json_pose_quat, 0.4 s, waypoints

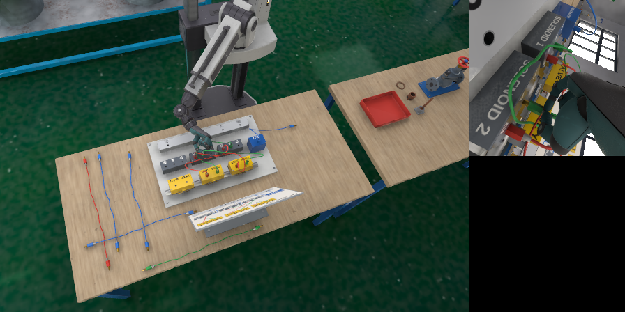R 557 -351 903, 89 -32 -34, 34 94 1, 0, tips 17 38 105, 22 54 103, 7 33 71, -8 29 64, -17 31 57. Base. Camera 1194 -564 2276, -38 23 -90, 36 93 9
{"arm": {"position": [0.557, -0.351, 0.903], "rotation": [0.568, 0.143, 0.805, -0.096], "gripper": 0.000, "thumb": [0.017, 0.038, 0.105], "index": [0.022, 0.054, 0.103], "middle": [0.007, 0.033, 0.071], "ring": [-0.008, 0.029, 0.064], "little": [-0.017, 0.031, 0.057]}, "base": [0.000, 0.000, 0.000]}

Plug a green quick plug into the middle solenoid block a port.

{"arm": {"position": [0.557, -0.351, 0.893], "thumb": [0.019, 0.048, 0.099], "index": [0.022, 0.046, 0.097], "middle": [0.007, 0.033, 0.070], "ring": [-0.008, 0.030, 0.064], "little": [-0.016, 0.031, 0.057]}}
